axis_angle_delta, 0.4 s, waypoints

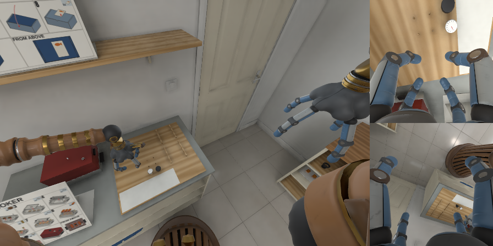R 355 -481 529, 0 0 -100, 0 100 0, 195, tips 0 -110 179, 109 0 179, 0 109 179, -109 0 179. L 523 276 128, 0 0 -100, -62 -79 0, 83, tips 0 57 179, 46 0 179, 0 -45 179, -46 0 179. Base. Camera 112 -11 905, 66 -8 -75, -12 -99 0

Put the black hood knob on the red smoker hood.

right position: 0.0 -0.1 0.0; rotation: 0.22 0.97 -0.11 0.2; ring: 0.0 0.0 0.0
left position: -1.5 -10.1 -2.0; rotation: 0.01 -0.04 1.00 8.3; gripper: 5.5; thumb: 0.0 -2.0 0.0; index: -1.2 0.0 0.0; middle: 0.0 1.0 0.0; ring: 1.1 0.0 0.0
base: 0.0 0.0 0.0
